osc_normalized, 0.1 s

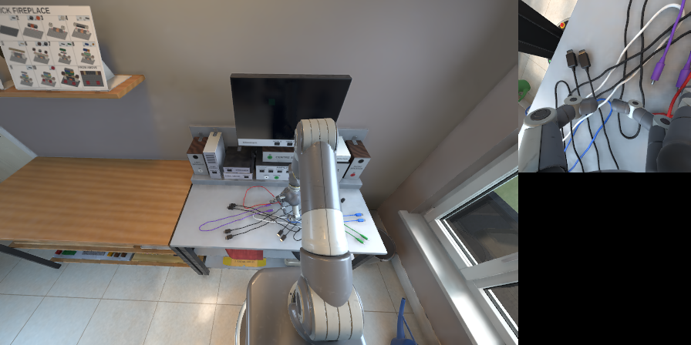R 493 -22 44, -34 14 -93, 87 41 -26, 20, tips 0 -23 157, 30 125 157, 0 20 160, -30 125 157. Base. Camera 19 153 920, 68 -3 -74, -4 -100 0

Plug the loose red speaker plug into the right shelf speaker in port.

[-0.071, 0.001, 0.001, 0.000, 0.000, 0.000, 0.73, 0.000, 0.000, 0.000, 0.000, 0.000, 0.000, 0.000, 0.000, 0.000, 0.000, 0.000, 0.000, 0.000, 0.000, 0.000]
